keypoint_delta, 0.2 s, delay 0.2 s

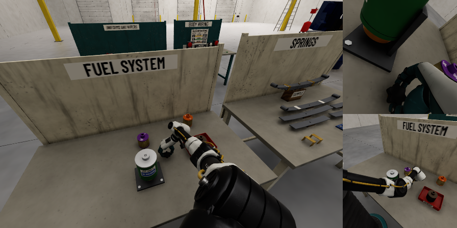R -32 766 568, 1 100 0, -99 1 -14, 37, tips 15 21 124, 24 73 125, 6 73 125, -10 42 56, -22 41 51. Base. Camera 806, 0 60 80, 100 0 0

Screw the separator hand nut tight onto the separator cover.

R495433494483499507518499492t503531490i498484496m499483494r500501499l500500500 B500500500
